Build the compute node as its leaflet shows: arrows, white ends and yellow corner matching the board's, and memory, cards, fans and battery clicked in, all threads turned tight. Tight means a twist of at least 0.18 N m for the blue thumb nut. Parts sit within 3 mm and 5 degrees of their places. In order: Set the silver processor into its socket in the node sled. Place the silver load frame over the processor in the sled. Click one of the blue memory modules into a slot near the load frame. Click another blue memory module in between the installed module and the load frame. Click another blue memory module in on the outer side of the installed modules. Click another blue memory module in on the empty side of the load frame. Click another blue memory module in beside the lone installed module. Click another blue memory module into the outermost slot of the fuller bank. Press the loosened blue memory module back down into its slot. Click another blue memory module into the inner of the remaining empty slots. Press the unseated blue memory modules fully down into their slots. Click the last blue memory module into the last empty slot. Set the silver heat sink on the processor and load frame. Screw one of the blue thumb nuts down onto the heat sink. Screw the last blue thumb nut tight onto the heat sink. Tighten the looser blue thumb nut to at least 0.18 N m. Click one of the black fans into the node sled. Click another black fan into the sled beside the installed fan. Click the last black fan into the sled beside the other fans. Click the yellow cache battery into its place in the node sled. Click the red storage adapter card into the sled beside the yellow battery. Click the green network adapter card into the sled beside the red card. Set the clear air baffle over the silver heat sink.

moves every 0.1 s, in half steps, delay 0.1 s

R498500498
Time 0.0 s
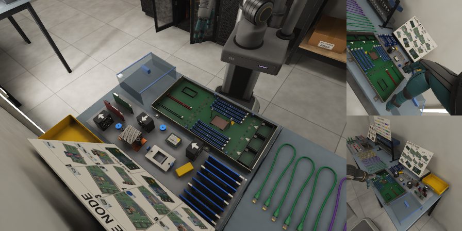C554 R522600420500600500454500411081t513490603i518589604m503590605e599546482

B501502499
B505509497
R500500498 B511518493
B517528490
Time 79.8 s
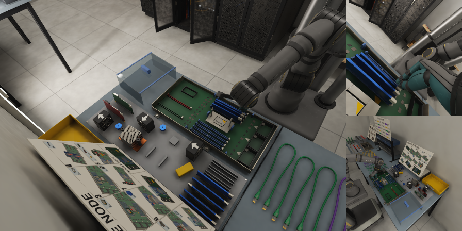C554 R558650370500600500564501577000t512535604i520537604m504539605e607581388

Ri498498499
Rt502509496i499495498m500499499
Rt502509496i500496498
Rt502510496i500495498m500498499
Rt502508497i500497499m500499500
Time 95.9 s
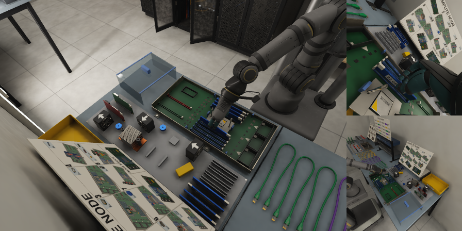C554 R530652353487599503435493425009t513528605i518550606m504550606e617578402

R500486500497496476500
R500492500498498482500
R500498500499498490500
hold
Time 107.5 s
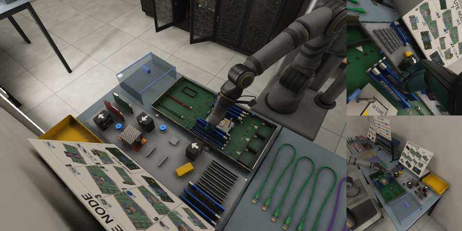C554 R526653349490599510434501425001t513532604i518545605m503546605e611579399

R500504500
R500504500
R502504498500498500500
hold
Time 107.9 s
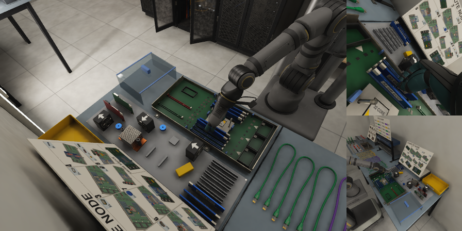C554 R526653349490599510434501425001t513532604i518545605m503546605e611579399

R502502498
R500504498498500498500
hold
hold
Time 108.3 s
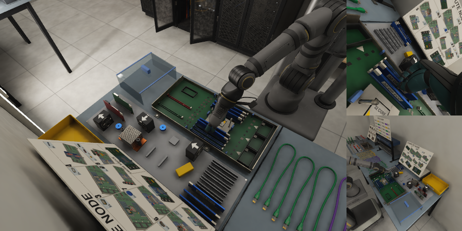C554 R526654349490599510435500424001t513532604i518545605m503546605e611579399

R500502500500500498500
Rt500507498m500497499
hold
hold
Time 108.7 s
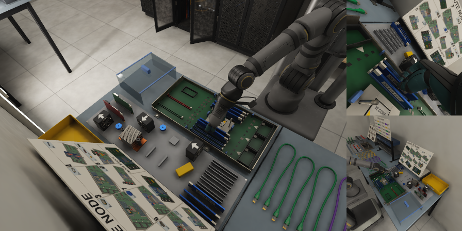C554 R527654349491599509435500424001t513532604i518545605m503546605e611579399

hold
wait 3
R498502498t501505498i499496499
Rt500502500i500499500m500499500
Rt500499500i500501500m500501500
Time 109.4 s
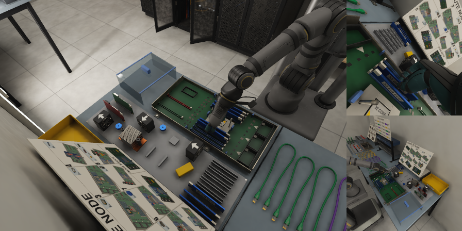C554 R526654349491599509435501424001t512532604i518545606m503546605e611579399

R498500498t500499500
R498490498t500498500i500502500m500502500
R498478498498500498500t500498500i500503500m500503500
R502474502491498489500t500498500m500503500
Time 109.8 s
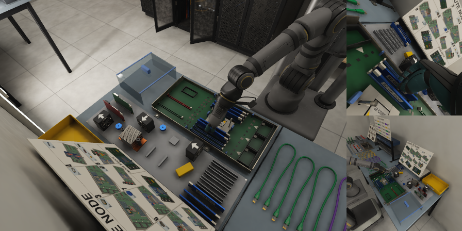C554 R526653349491599509435501424005t512529605i518546606m503547605e611579399

R505478506484496482500
R505486506486496483500t501500500i500502500
R500492502491498491500
hold
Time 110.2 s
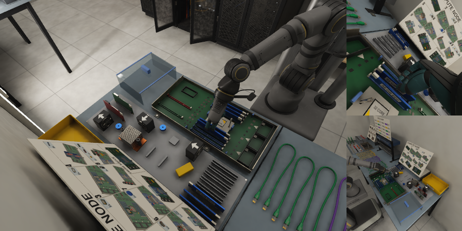C554 R527649349499600501436500423009t512528605i518549605m503550605e611579399

hold
R500500500
R498500502t500504500i500497500m500497500
R489498509t500506500i500494500m500495500
R476496519t500506500m500495500
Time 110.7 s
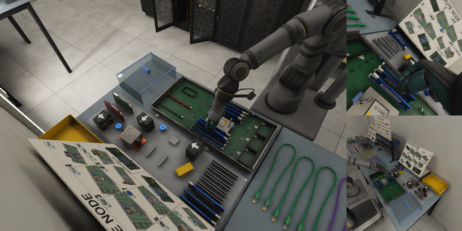C554 R527649349500600500436500423006t513530605i518549606m503548605e611579399

R463496528t500506500i500494500m500495500
R457498533t500504499i499497499m501498500
R457500533t501509497i499493498m501497499
R465504528t501514495i499490497m501495498
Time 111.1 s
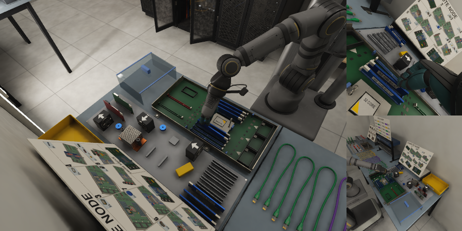C554 R521649354500600500436500423000t513535605i518544606m503543605e608579398

R478510519t501507498i500494498m500498499
R489512507t501503499i499496499
R498512502t501502500i499499500m500499500
R500512500t501503499
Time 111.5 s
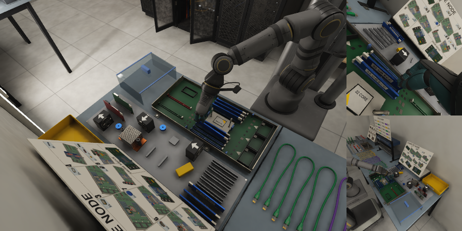C554 R518650357500600500436500423000t512535605i518541605m504541604e605580396

R498516498
R498526496t501507498i500496499m500500501
R498534496t501512496i499493497m500500501
R500538498t502516494i499490496m500499500
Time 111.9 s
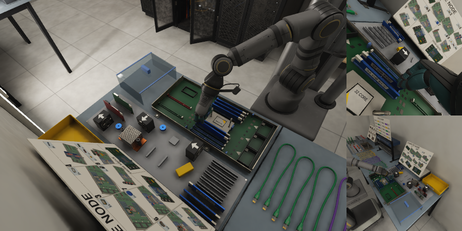C554 R517651357499600500436500423000t512535605i518542605m504538603e604580396

R502534498t501507498i500497499m500502502
R502520498
R502510498t501506499i499499500
R502498498t501506498i499498499
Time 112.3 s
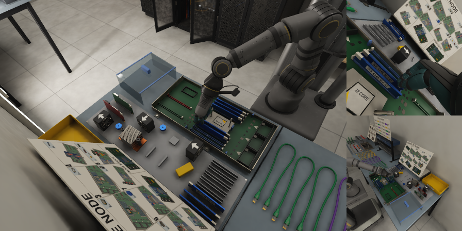C554 R517653357499600500436499423000t512535605i518541605m504539603e603580396

R502486496t501507498i499497499
R500474496t502508497i500495498
R500476496t502509497m500498499
Rt501508497m500498499
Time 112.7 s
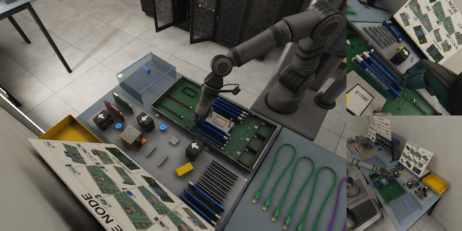C554 R517651357500600500436500423000t512536605i518542606m504541605e604580396

R500496500t501509497i499494498
hold
hold
Rt501504499i499496499m500499500
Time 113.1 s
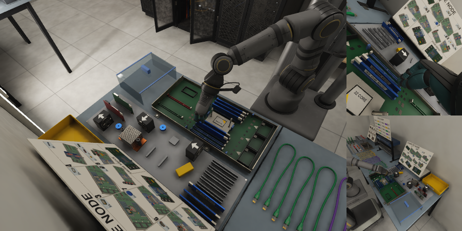C554 R517649357500600500436500423000t512537605i519542606m504541605e604580396

Rt501503499i499498499m499500500
Rt501502499i499499499m500501500
Rt500501499i499500500
Ri500501500
Rt501504499i501500500m500499500
hold
Rt501500499i500503500m500502500
Rt500495499i500507500m500507500
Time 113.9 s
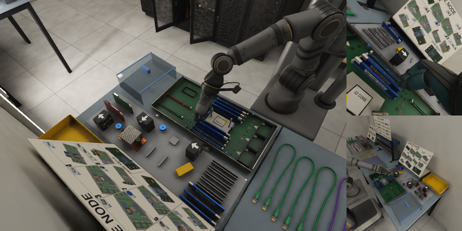C554 R517649357500600500436500423000t512535605i518541605m503541605e604580396

Rt500493499i501512501m500509500
Ri500508500
Ri500504500
hold
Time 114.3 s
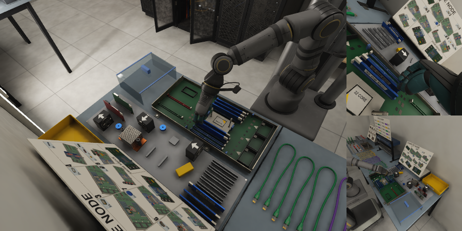C554 R517649357500600500436500423008t512529604i519550606m503549605e604580396

Rt501500501
R502500496
R511502491494498505500
R520504484491498507500
R526504479487500512500
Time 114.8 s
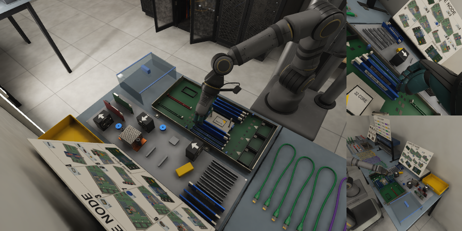C554 R518650356499600500436499423010t512528605i518551606m503550605e605580396

R527502475485500512500
R527504475485500512500
R528504477487500510500
R522508481489500507500
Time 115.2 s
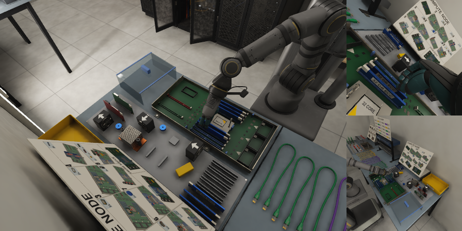C554 R522650352492599491437488423010t513528605i518551606m503550605e610579399

R515510486493500505500
R507514493
R502514496498500502500
R498510496
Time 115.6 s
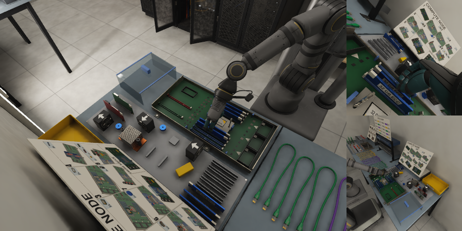C554 R526652349488598486438482424009t513528605i518551606m503550605e612579401

R496504496
R496500496
R498492496
R498480498
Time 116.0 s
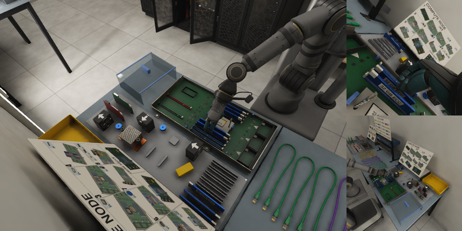C554 R525653349488598486438481424009t513528605i518551606m503550605e612579400

R498474498
R498480500
hold
hold
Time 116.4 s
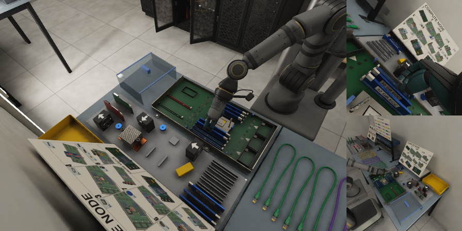C554 R525649348488598486438481424009t513528605i518551606m503550605e613579401

hold
R500480496i499500500
R497466488
R491466455504500498500
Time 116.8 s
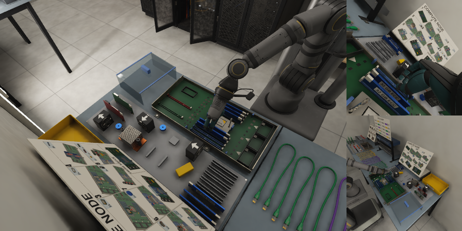C554 R525647348488598486438481424009t513528605i518551606m503550605e613579401

R484482417506500495500
R479500386507500493500
R477510372507500493500
R477514370507500493500
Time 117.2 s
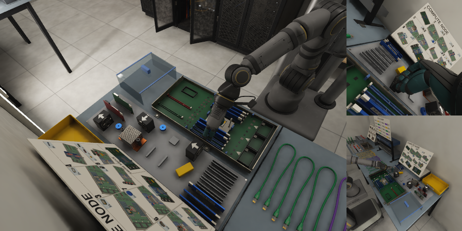C554 R522644334491599489437486423009t513528605i517551606m503550605e609579397

R477516368507500495500
R477516368506500495500
R477516370506500495500
R478514374505500493500
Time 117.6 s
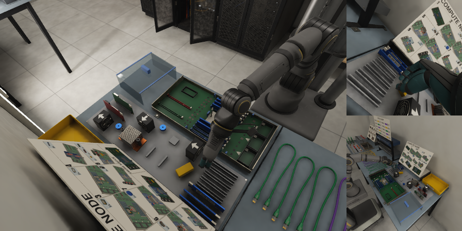C554 R518647311495600494437492423009t513528605i517551606m503550605e598584383

R479516384506500495500
R484522415504500498500
R490528449502500498500
R496520478
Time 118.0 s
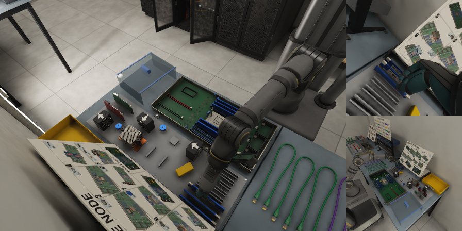C554 R515651292498600498437497423010t513528605i517551606m503550605e589595368

R497510492500500500500
hold
hold
hold
hold
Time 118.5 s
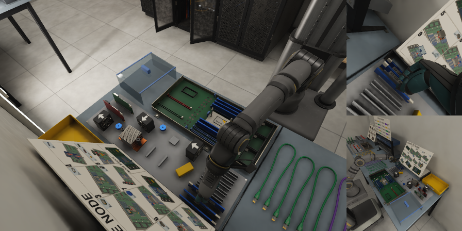C554 R515653290498600498437497423010t513528605i517551606m503550605e588598365

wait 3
R503508506
R505516509
R505520509
R500518504
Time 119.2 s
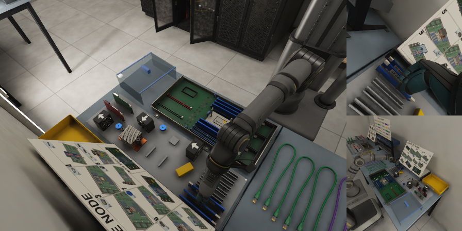C554 R515654291498600498437497423010t513528605i517551606m503550605e588597366

R498518498
R496516496
R498510498
Rm500501501
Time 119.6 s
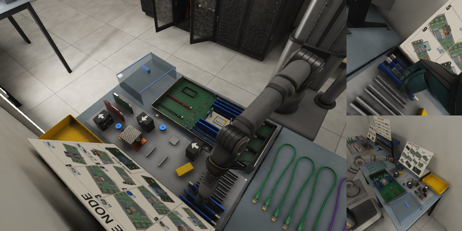C554 R515657291498600498437497423009t513528605i517551606m504549604e588598366

Rm500502501
hold
Rm500502501
Rt500504500i500496500m500499501
Rt500506500i500494500m500496501
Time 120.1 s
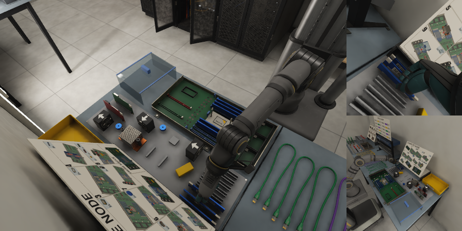C554 R515657291497600497437496423009t513528605i517551606m504550605e588598366

Ri500493499
Rt500506500i500494500m500495500
Rt500504498i500497499m500499499
Rt501509496i500495498m500499498
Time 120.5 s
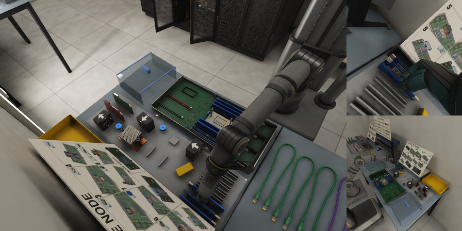C554 R515657291498600497437497423001t512532606i518546606m504546606e588598366

Rm500499498
Rt501508497
hold
hold
R500498500
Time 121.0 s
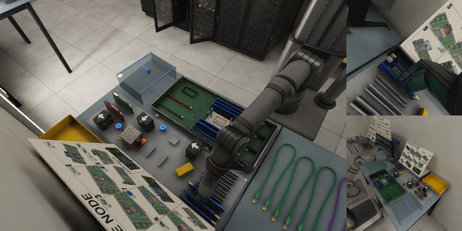C554 R515658291498600498437497423001t513533604i518546606m503547605e588598366

R500490500
R500478500
R500468500
R498464500
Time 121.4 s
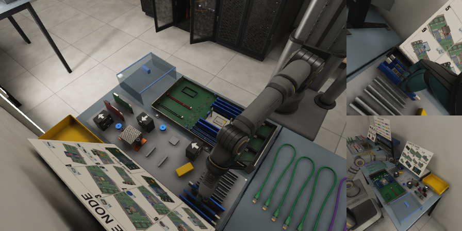C554 R515656291498600498437497423001t513533604i518546606m503547605e588598366

R498474500
R498486500
hold
hold
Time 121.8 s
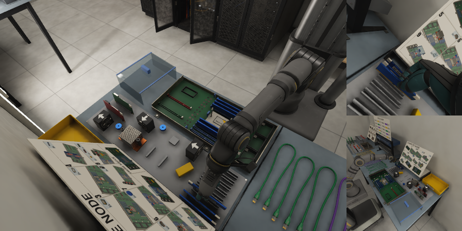C554 R515652291498600498437497423001t513533604i518546606m503547605e588597366

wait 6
R500478504500504500500
R505458511500512500500
R516452536502536502500
R527462563502562502500
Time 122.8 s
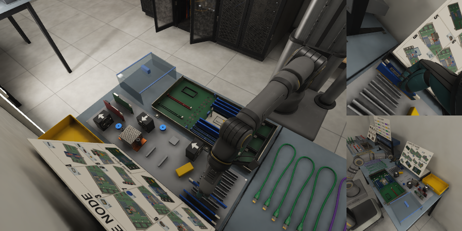C554 R515647292498600498433497426001t513533604i518546606m503547605e589596366

R534472583504582502500
R535476591504590502500
R535480591504594500500
R535480593504594500500
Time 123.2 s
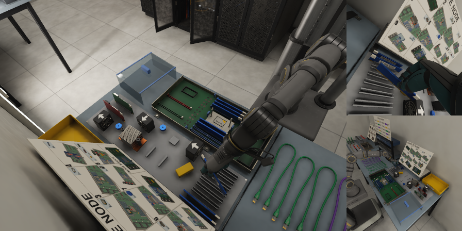C554 R521642306497600501406497465001t513533604i518546606m503547605e603589369

R535480593504594500500
R535482593506594499500
R537482592506596499500
R537482592506596497500e520506486
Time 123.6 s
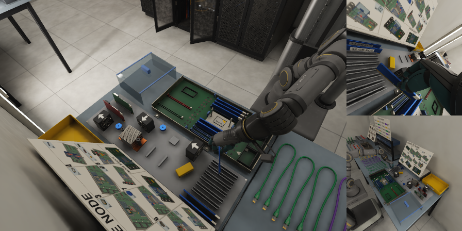C554 R528639322499600504402498521001t513533604i518546606m503547605e611586371

R537482592506594497500
R537482592504594496500
R537482592504594496500
R537482592504594496500
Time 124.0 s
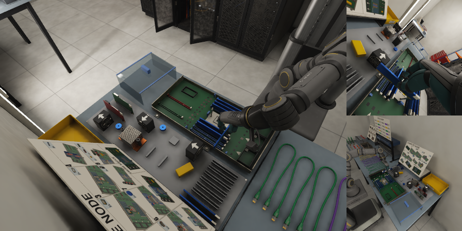C554 R535636339503600505430499571001t513533604i518546606m503547605e614587369

R535482593504594496500
R537482592501594494500
R535482593501594494500
R537482594499592494500
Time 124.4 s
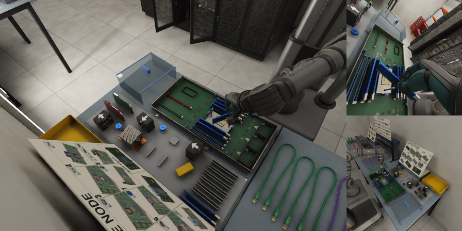C554 R541633355508600502480500598001t513533604i518546606m503547605e613587369

R537482594499592494500i499494497
R537486594499592494500
R534508589499590494500
R531536579500580496500
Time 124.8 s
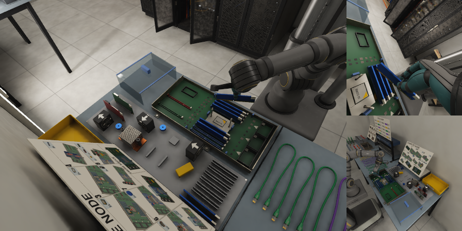C554 R548630371510599496535501594001t513533604i517545605m503547605e611586372

R523568558500558498500
R512586533500534498500
R504584514
R500568504500504500500
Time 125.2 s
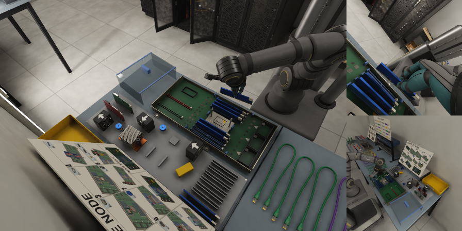C554 R552642381509599492564500576001t513533604i517545605m503547605e610585373

R500540500
hold
hold
hold
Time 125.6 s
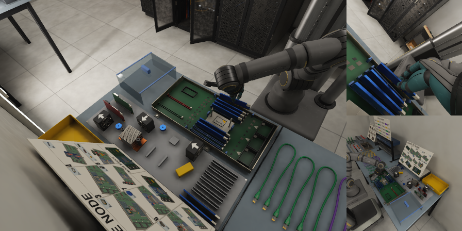C554 R552649381509599492565500576001t513533604i517545605m503547605e609587371

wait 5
R496506500502502500500
R494514501504504502500
R494516501
R496514500
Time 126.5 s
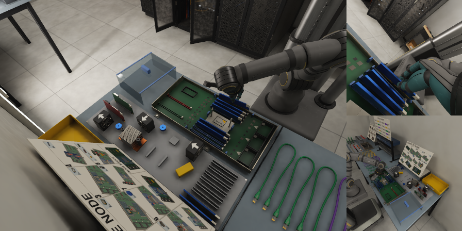C554 R552650381509599493566500575001t513533604i517545605m503547605e608587370

R498510500500496500500
R500508500500494500500
R500506500500502500500
R500504500500512500500
